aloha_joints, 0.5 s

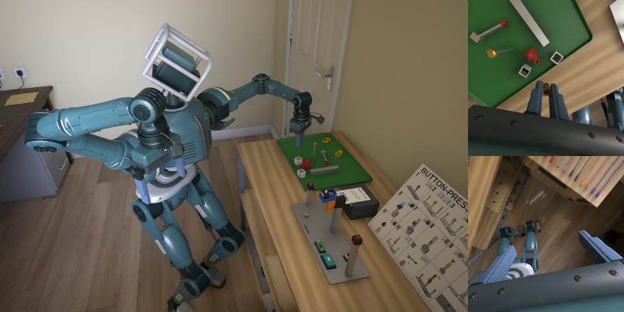R joints 2 132 25 98 -43 105 -156, 328 -351 437, 0 0 -100, 0 -100 0, 110. L joints 91 88 -85 117 -88 94 25, 355 411 161, 1 0 -100, -8 -100 0, 13. Torso joints 346. Base. Camera 824 -741 916, -49 67 -56, 82 57 -4
[1.583, 1.532, -1.488, 2.038, -1.534, 1.647, 0.429, 0.11, 0.035, 2.302, 0.444, 1.715, -0.747, 1.826, -2.725, 1.00, 0.346, 0.000, 0.000, 0.000]

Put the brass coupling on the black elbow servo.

[1.738, 1.175, -1.592, 2.000, -1.464, 1.650, 0.527, 0.00, 0.035, 2.304, 0.445, 1.710, -0.745, 1.829, -2.728, 1.00, 0.344, 0.000, 0.000, 0.000]
